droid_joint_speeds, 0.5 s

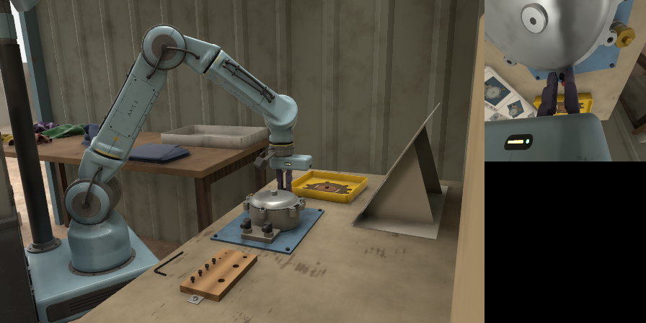R joints 28 25 6 104 -19 59 -67, 504 -195 83, 1 0 -100, -50 86 0, 12. Torso joints 389. Base. Camera -103 -985 405, 51 83 -24, 85 -53 -4

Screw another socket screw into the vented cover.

[0.00, 0.04, 0.00, -0.07, -0.01, 0.04, -0.02, 0.84, 0.000, 0.000, 0.000, 0.000]
